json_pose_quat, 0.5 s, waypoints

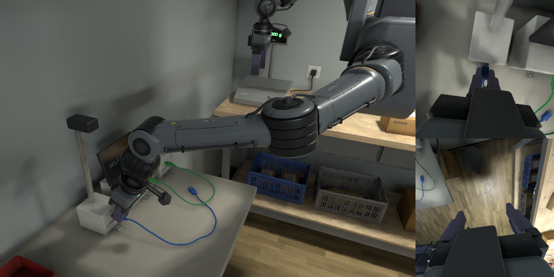R 391 -19 348, 0 0 -100, 0 -100 0, 94. L 598 581 59, 41 0 -91, 0 -100 0, 16. Base. Camera 170 1040 603, 33 -82 -46, -93 -38 2
{"right": {"position": [0.391, -0.019, 0.348], "rotation": [0.001, 1.000, 0.000, 0.000], "gripper": 0.094}, "left": {"position": [0.598, 0.581, 0.059], "rotation": [0.000, 0.977, 0.002, 0.211], "gripper": 0.016}, "base": [0.000, 0.000, 0.000]}

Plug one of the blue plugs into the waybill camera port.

{"right": {"rotation": [-0.001, 1.000, 0.000, 0.000]}, "left": {"position": [0.606, 0.580, 0.060], "rotation": [0.000, 0.977, 0.002, 0.212], "gripper": 0.000}}
